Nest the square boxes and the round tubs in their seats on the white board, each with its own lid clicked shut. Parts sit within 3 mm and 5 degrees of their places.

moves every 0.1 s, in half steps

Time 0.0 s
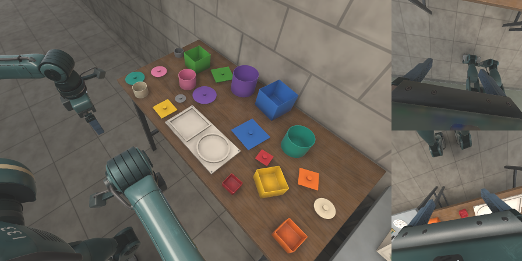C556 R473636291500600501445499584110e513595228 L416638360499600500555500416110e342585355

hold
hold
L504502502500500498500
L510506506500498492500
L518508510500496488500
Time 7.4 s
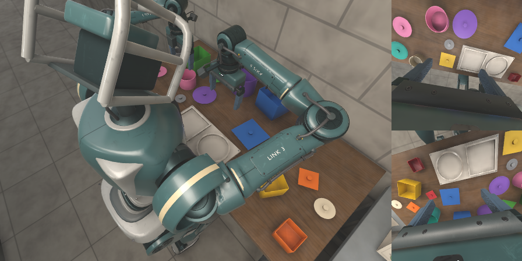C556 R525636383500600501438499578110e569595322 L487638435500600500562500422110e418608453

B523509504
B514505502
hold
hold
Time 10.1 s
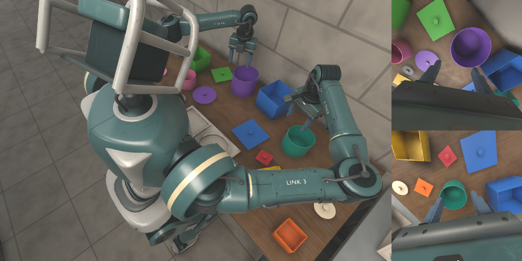C556 R594658370499600500458499591065e584611295 L553661455499600500591501458072e478613447

R544514489500504498500 L562536518500488498500
R520506495 L536532509500492498500
L512524504
L502516502
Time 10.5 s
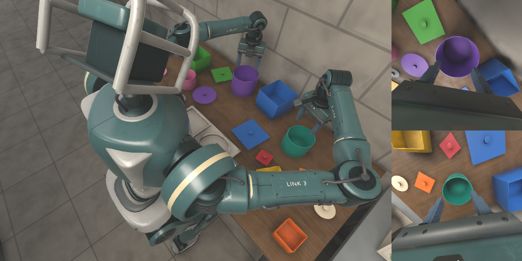C556 R600661368500600500460500591065e584612294 L561667457500600500593500464072e488615439

L500508502
L500504500
hold
hold
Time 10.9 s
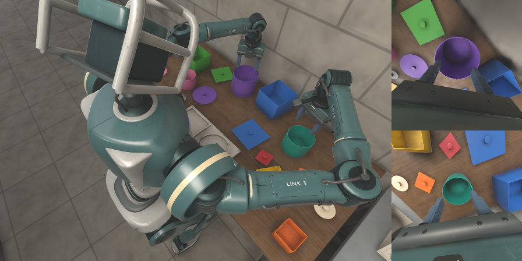C556 R600660368500600500460500591065e584612294 L561669458500600501593500464072e488616440

hold
L502520500
L504542502
L502566502
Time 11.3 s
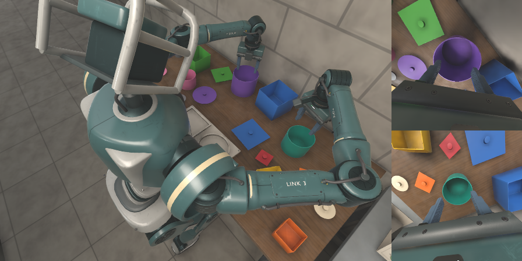C556 R600660368500600500460500591065e584612294 L561673458500600500593500464072e488618439

L502576500
L500564500
L500540500500500500520
L500518500
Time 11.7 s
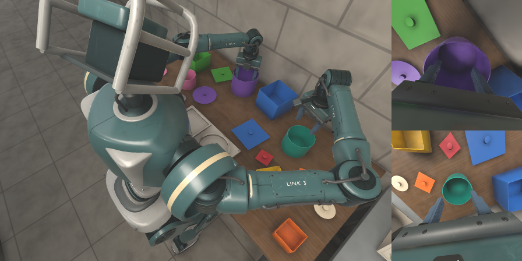C556 R600660368500600500460500591065e584612294 L561686458500600500593500464073e489624438

L500508500
hold
hold
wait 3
R508510502 L500488500
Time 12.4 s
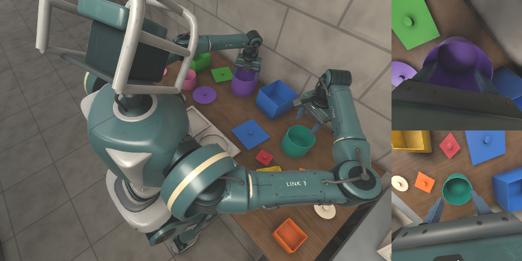C556 R600660368500600500460500591065e584612294 L561687458500600500593500464089e489624437

R516522504e500502508 L498472498
R524540507 L494454488500502500500
R526550507500500498500 L489444474500506500500
R516546504 L477448447500510500500
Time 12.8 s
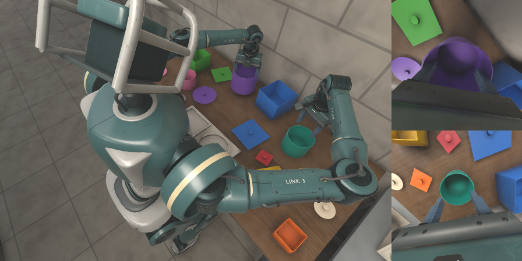C556 R605668369500600500460500591065e584615297 L560678455500600500593500462090e486620441

R506530502 L464458423500512500500
R500516500 L455476409500514500500
R498510500 L455488403500516500500
R500504500 L455498401498516502500
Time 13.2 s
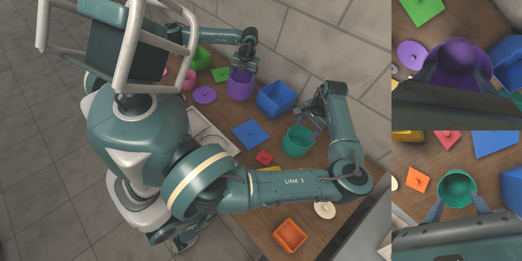C556 R605673369501600500460500591065e584617297 L551672438501600501588500453090e477619448

L453500399498516502500
L453502399498516500500
L455502399498516500500
L455502401498516502500
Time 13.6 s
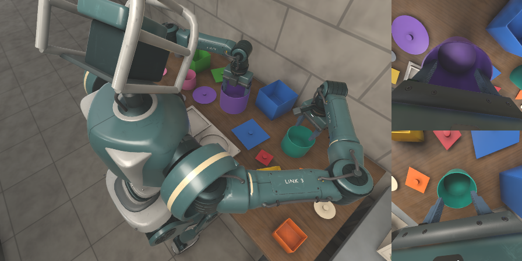C556 R605673369501600500460500591065e584617297 L541672416501600501582500443090e474620450

R500500500 L455502399500518502500
L453502399500518500500
L453502401498516500500
L455502401498516502500
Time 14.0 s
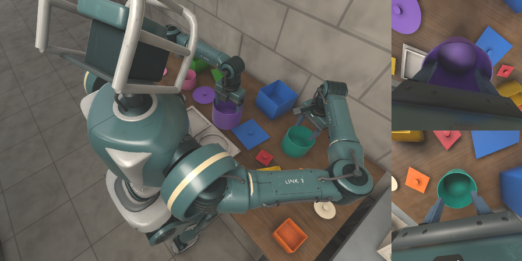C556 R605673369501600500460500591065e584617297 L531673395501600500574500433090e477621448

L455502401500516502500
L455504401500516500500
L455508405498516500500
L462512421498514500500
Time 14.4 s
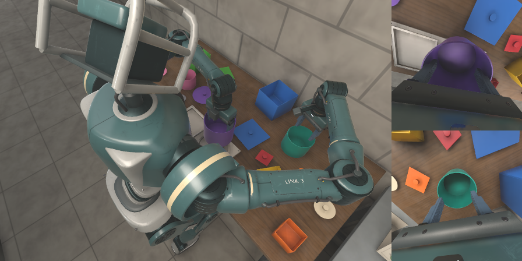C556 R605673369501600500460500591065e584617297 L521673375500600500566500425090e486623441

L474516441500510500500
L487520470
L494520490
L500514500
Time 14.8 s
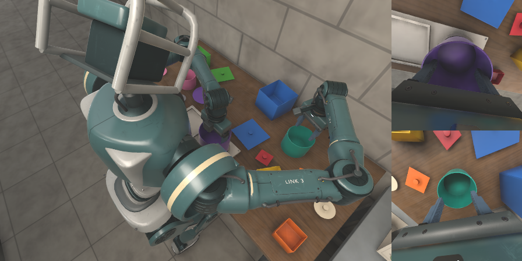C556 R605673369501600500460500591065e584617297 L517677367501600500563500422090e490625437

L500508500
L500504500
hold
hold
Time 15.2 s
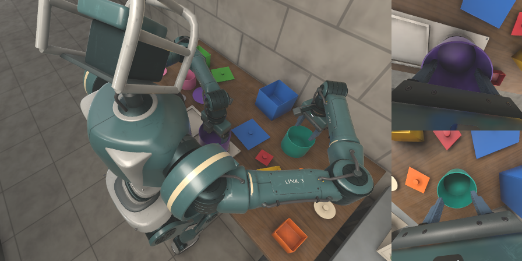C556 R605673369501600500460500591065e584617297 L517679367500600500563500422090e490626437

hold
R500512500 L500508500
R500526500 L498514500
R500542500 L498516500
R500548500 L500512500
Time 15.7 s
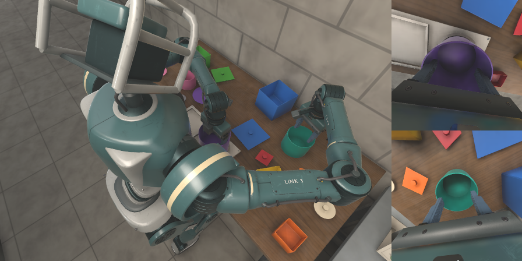C556 R605678369501600500460500591065e584619297 L517681367501600500563500422090e489627437

R500540500 L500510500
R498526498500500500518 L500506500
R500512500
R500506500 L500500500
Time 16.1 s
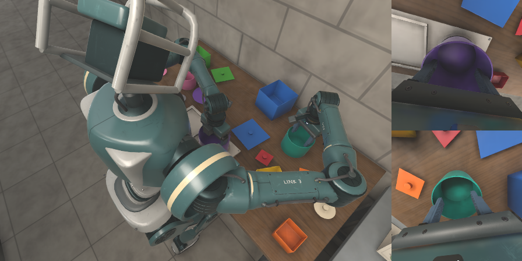C556 R605684369501600500460500592065e583621297 L517682367500600500563500422090e489628437

hold
hold
hold
hold
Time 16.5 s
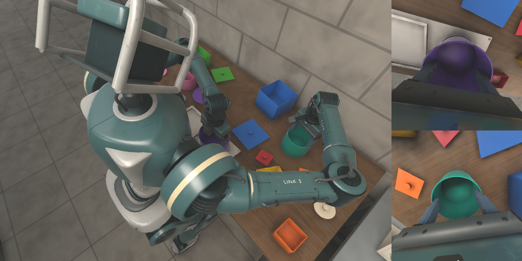C556 R605684369501600500460500591081e583622298 L517682367500600500563500422090e489628437

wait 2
L500502500
L498504500
L498506500
R500498500 L500504500500500500490
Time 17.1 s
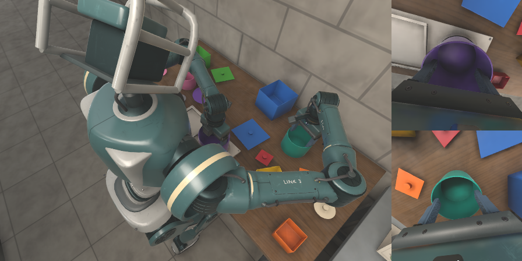C556 R605684369501600500460500591081e583622297 L517683367501600500563500422089e489628437

R500486500 L500500500500500500490
R498468500 L500498500500500500490
R488440500
R474420499 L500496500
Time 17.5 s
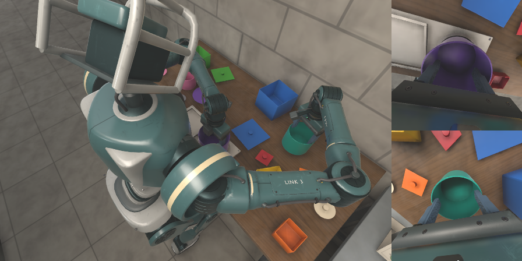C556 R604675369501600500460500591081e584619297 L517683367500600500563500422076e489628437

R450416499 L500484500
R428426498 L500468500
R408442497 L498440502
R398456499e500476494 L498418508e502478502
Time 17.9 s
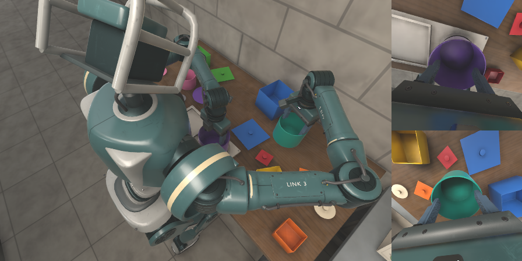C556 R587661369501600500460500591081e584613294 L517674367501600500563500422076e490625437

R392468497 L493416524500496500500e487452520
R392474497 L487428544500494500471
R390476499 L480446571500490500500
R388476499 L471470591500486502500
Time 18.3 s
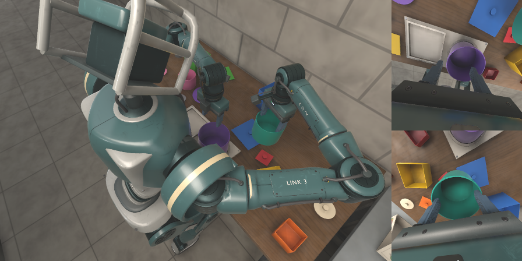C556 R564655369501600500460500592081e584609296 L514660379501600500567500426060e483616444

R390476499 L469494603500484502500
R392476499e495478542 L469508603500484502500
R390476497e491472552 L469514605500484500500
R388476499e488472558 L469516607500484500500
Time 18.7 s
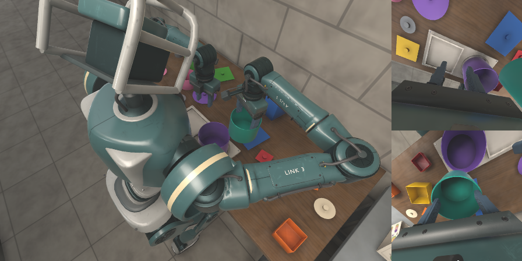C556 R541650368501600500460500591081e583605304 L507661401500600500575499434047e461617456

R388480499e482474568 L467518605500486500500
R394486499 L469518605502486500500
R412498498 L469518605502484500500
R434508498 L469518607500484502500
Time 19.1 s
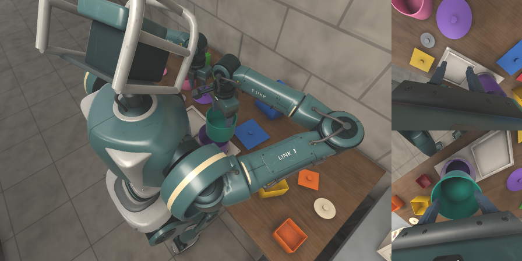C556 R520648368501600500460500591081e578600319 L501665423500600500582500443047e438619460

R464518499 L469516607500484502500
R486522500 L469516605502484500500
R498518500 L471518603502484500500
R502510500 L469520605500484500500
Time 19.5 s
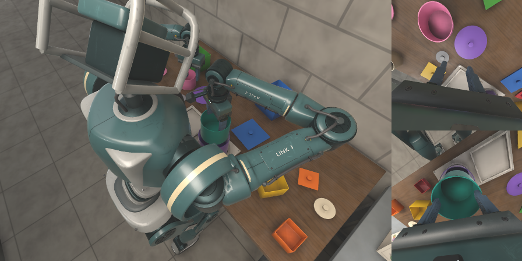C556 R517652368501600500460500591081e577601323 L495669446500600500588500453047e422620459

L469520605500484500500
L471522601502486500500
R500500500 L476524585502488500500
L480526565502490500500
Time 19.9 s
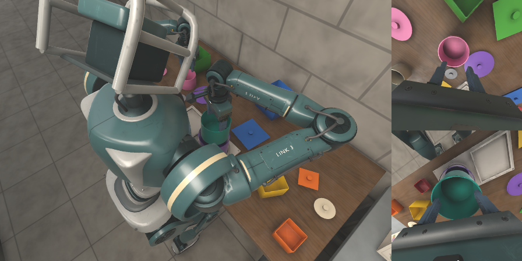C556 R517652368501600500460500591081e577602322 L489674466500600500593500462047e415620458

L489526538
L498522514
L500516500500500500500
L500510498
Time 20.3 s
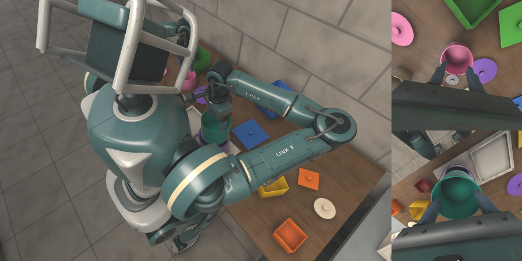C556 R517652368500600500460500591081e577602322 L488678469500600500593500463047e414621457

hold
hold
hold
R500514500 L502512500
R500532500 L502526500
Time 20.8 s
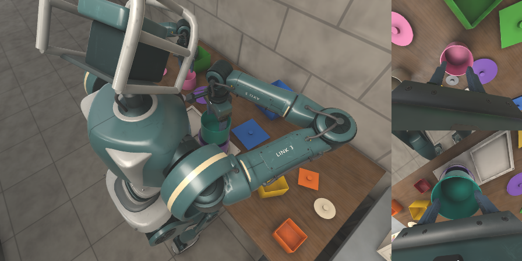C556 R517653368501600500460500591081e577602322 L488679469500600500593500463047e414621457

R498560500 L500542500
R498580498 L498548500e500502500
R500588498 L498538500e502502500
R500586500 L500522500500500500518
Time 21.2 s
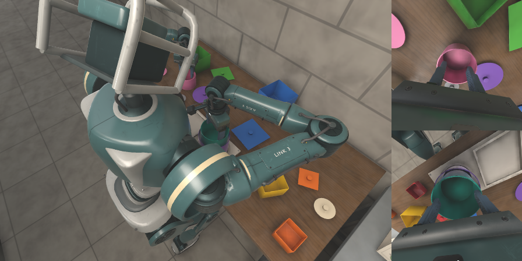C556 R517669368500600500460500591081e578611323 L488688469500600500593500463047e415623458

R500566500 L500514500
R500540500
R500520500 L500502500
R500512500
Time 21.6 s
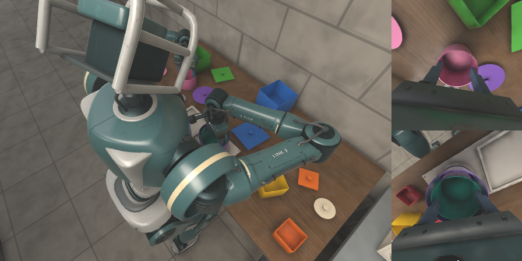C556 R517679368501600500460500591081e578617324 L488690469500600500593500463064e415623457

hold
hold
hold
R500502500
R500504500 L500498500
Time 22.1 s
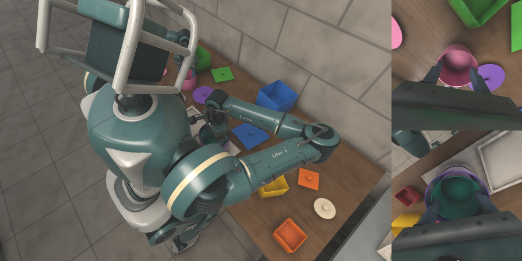C556 R517680368501600500460500591081e578618324 L488690469500600500593500463064e415623457

R500504500 L500488500
R500504500500500500490 L500476498
R498502500500500500490 L504466482
R498500498500500500490 L513460462500502500500
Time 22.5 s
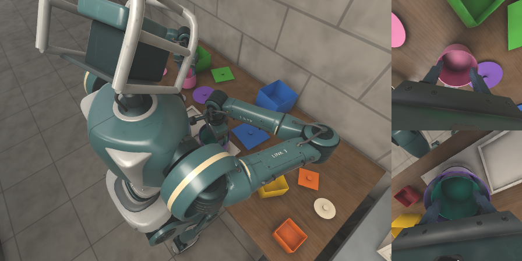C556 R517681368501600500460500591072e578618324 L488685467500600500593500463064e415622458

R500496500500500500497 L520460435500504500500
R502494500 L526464413500506500500
R500486500 L529466403500508500500
R500472500 L531466401500508500500
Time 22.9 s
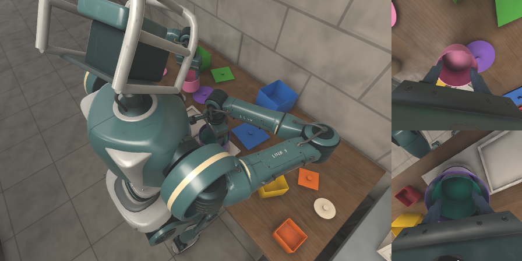C556 R517679368500600500460500591069e578617324 L493678451500600500591500460064e419622459

R502452500 L531466401500508500500
R506438500 L531466401500508500500e560494510
R520442501500502500500 L529466399498508500500e572490506
R540458501500504500505 L529466401498506500500
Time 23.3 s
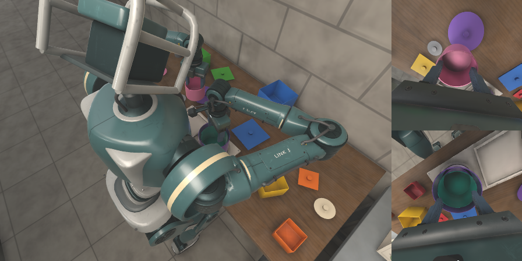C556 R519668368501600500460500592069e579611322 L499670429500600501589501454064e431621460

R570476504500506500500e520482443 L531466401498506500500
R592488505500508500500 L531466401500508500500
R604494505500510502500 L529466401500508500500
R608496505500510500500 L529466401498508500500
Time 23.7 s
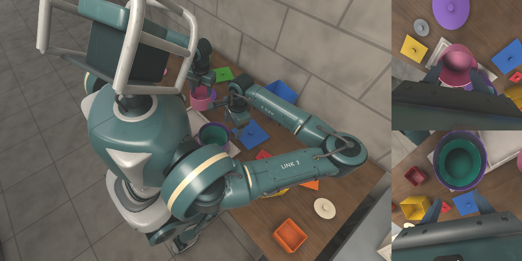C556 R537664369500600500465499594074e582609308 L505663408500600501586501450064e451619459

R608496505500510500500 L529466403498508500500
R608496505500508500500 L531466401498508500500e605468461
R606494505500508500500 L531468401500506500500e597448455
R606494505500510498500 L531472401500506500500e594446445
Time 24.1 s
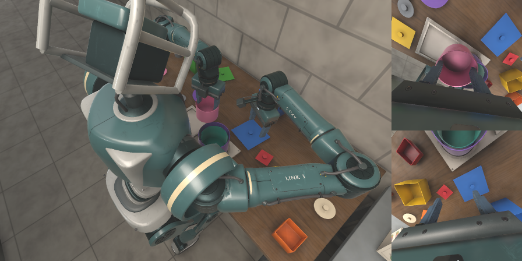C556 R560663370499600500471499596074e584610298 L512656387500600500584500445064e473612451

R606494505500510498500 L529484405498508500500
R606496505500510498500 L526496411498508500500
R606496505500510500500 L518516434
R606494505500508500500 L511532460500502500500
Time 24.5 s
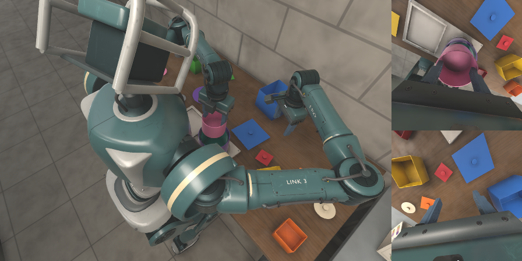C556 R583662370499600500479500598074e584610295 L517655369499600500581501441064e489608438

R600494505500508498500 L506534484
R592496507500508498500 L502526496
R568496504500506498500 L500516500
R542498503500504500500 L500510500
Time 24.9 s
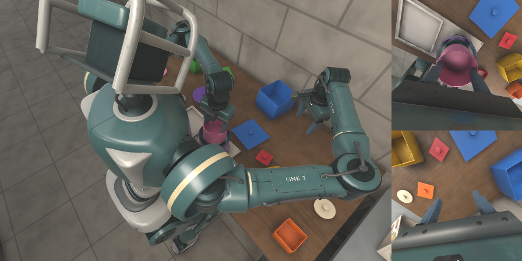C556 R602661371500600500484500599074e584610298 L517661367499600500581501441064e491611437

R520498503
hold
R500500500500500498500
hold
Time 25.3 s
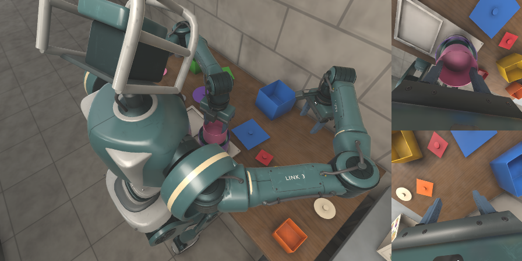C556 R604661371500600500485500599074e584610299 L517661367499600500581501441064e491612437

L500502500
L498514500
L498528500
L498550500
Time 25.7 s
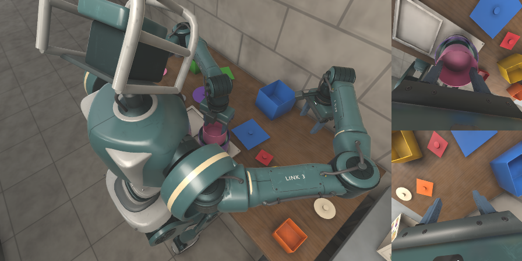C556 R604661371500600500485500599074e584610299 L517664367499600500581501441064e491613437

L500566502
L500574500
L500570500
L500552500
